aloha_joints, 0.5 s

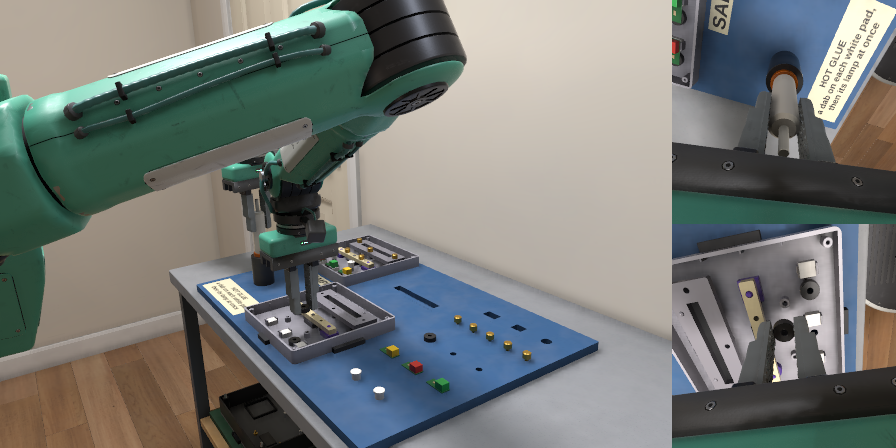R joints 108 20 -119 112 -82 63 -6, 488 -41 70, 0 0 -100, -100 -3 0, 18. L joints 93 50 -92 116 91 -89 -14, 518 210 136, 1 -1 -100, -98 -17 0, 23. Torso joints 578. Base. Camera 156 -785 438, 45 85 -28, 87 -48 -5
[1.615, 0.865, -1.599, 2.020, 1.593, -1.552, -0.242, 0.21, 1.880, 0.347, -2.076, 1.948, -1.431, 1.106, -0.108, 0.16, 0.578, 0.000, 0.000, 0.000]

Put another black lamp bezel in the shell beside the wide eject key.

[1.616, 0.865, -1.598, 2.020, 1.595, -1.553, -0.242, 0.00, 1.833, 0.251, -2.093, 1.963, -1.494, 1.058, 0.022, 0.00, 0.576, 0.000, 0.000, 0.000]
